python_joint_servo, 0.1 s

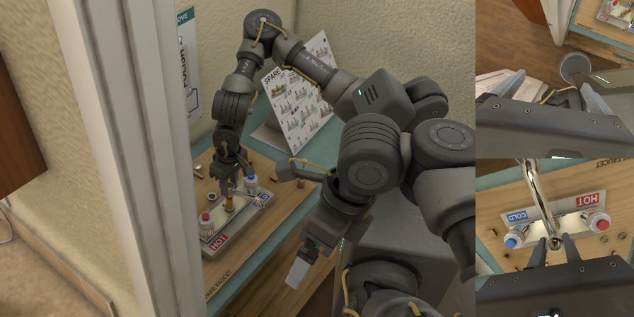R joints 110 31 -116 125 -68 6 28, 437 -211 156, 1 1 -100, 44 90 1, 32. L joints 14 143 68 131 -70 78 160, 196 244 553, 21 2 -98, -36 -93 -10, 110. Torso joints 755. Base. Camera 217 658 1129, 16 -70 -69, -98 -21 0
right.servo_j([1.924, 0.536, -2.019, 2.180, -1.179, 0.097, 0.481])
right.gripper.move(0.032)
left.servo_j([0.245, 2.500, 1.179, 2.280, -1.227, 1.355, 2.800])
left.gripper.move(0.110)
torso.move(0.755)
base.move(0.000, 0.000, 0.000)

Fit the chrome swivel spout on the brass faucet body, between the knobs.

right.servo_j([1.909, 0.533, -2.024, 2.170, -1.176, 0.089, 0.474])
right.gripper.move(0.023)
